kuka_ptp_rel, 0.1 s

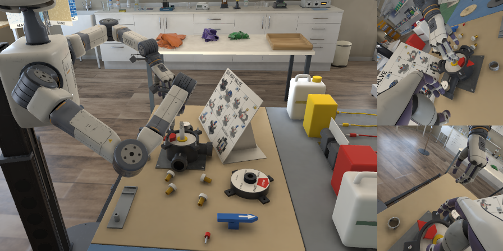R joints 51 27 -43 99 84 -91 -30, 481 -53 986, -15 0 -99, 1 100 0, 70, tips 15 6 124, 24 90 126, 6 91 125, -10 40 66, -22 39 59. L joints 99 59 -103 120 87 -46 8, 480 142 1022, 0 0 -100, -57 82 0, 35, tips 15 -22 124, 23 -71 125, 7 -72 125, -10 -40 66, -21 -40 59. Torso joints 728. Base. Camera 358 -1137 1552, 16 87 -47, 98 -19 -2

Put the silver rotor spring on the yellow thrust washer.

R: PTP_REL {A1 -2.81, A2 1.73, A3 -0.02, A4 5.21, A5 -3.01, A6 2.17, A7 4.29}
R: GRIP(59.0)
R: SET_thumb({thumb_x 0.0, thumb_y 4.3, thumb_z -0.1})
R: SET_index({index_x 0.0, index_y 3.8, index_z -0.3})
R: SET_middle({middle_x 0.0, middle_y 3.0, middle_z 0.1})
L: PTP_REL {A1 -0.02, A2 -0.02, A3 0.00, A4 -0.07, A5 0.05, A6 0.01, A7 -0.07}
